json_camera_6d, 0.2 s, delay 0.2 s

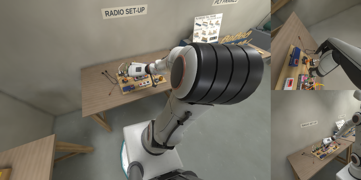R -31 -112 776, -23 8 97, -97 -9 -22, 50, tips 21 17 177, 22 116 178, 9 62 105, -14 58 93, -30 56 84. Base. Camera 715, 0 -59 -81
{"arm": {"position": [-0.031, -0.112, 0.776], "rotation": [-0.067, 0.993, -0.097, -0.971, -0.087, -0.223], "gripper": 0.050, "thumb": [0.021, 0.017, 0.177], "index": [0.022, 0.116, 0.178], "middle": [0.009, 0.062, 0.105], "ring": [-0.014, 0.058, 0.093], "little": [-0.030, 0.056, 0.084]}, "base": [0.000, 0.000, 0.000]}

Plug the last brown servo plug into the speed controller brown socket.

{"arm": {"position": [-0.111, -0.088, 0.766], "rotation": [-0.167, 0.926, -0.339, -0.978, -0.198, -0.058], "gripper": 0.029, "thumb": [0.022, 0.029, 0.160], "index": [0.024, 0.095, 0.157], "middle": [0.009, 0.062, 0.105], "ring": [-0.014, 0.058, 0.093], "little": [-0.030, 0.056, 0.084]}, "base": [0.000, 0.000, 0.000]}
